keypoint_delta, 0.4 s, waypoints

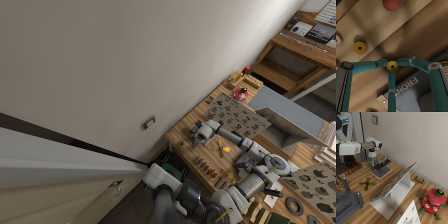R 238 1007 225, 0 100 0, 44 0 90, 19, tips 0 -15 199, 14 9 199, -14 8 199. Base. Camera 1023, 0 88 47, 100 0 0

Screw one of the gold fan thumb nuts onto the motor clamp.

R504439503507500514495500488t500513496i481488492m518492494 B501500500
